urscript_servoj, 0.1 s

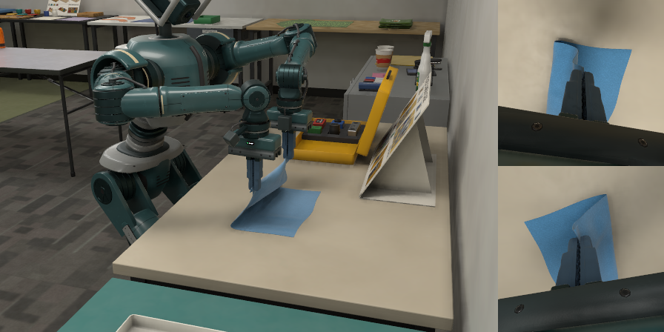R joints 97 49 -94 90 -85 92 122, 506 -268 109, -1 0 -100, -99 -16 1, 2. L joints 106 5 -106 80 109 -79 -10, 464 -34 106, -1 0 -100, 99 16 -1, 2. Torso joints 308. Base. Camera 1154 -1287 598, -51 79 -35, 84 54 -1
servoj([1.6879, 0.8531, -1.6338, 1.5652, -1.4866, 1.6012, 2.1226]) # right
rq_move(250) # right
servoj([1.8514, 0.0926, -1.8494, 1.3949, 1.9040, -1.3872, -0.1830]) # left
rq_move(250) # left
set_torso([0.308])
set_base([0.000, 0.000, 0.0000])

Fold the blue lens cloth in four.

servoj([1.6309, 0.7645, -1.6463, 1.4104, -1.5212, 1.5452, 2.0558]) # right
rq_move(252) # right
servoj([1.7782, 0.0613, -1.8694, 1.2597, 1.8629, -1.3723, -0.2765]) # left
rq_move(252) # left
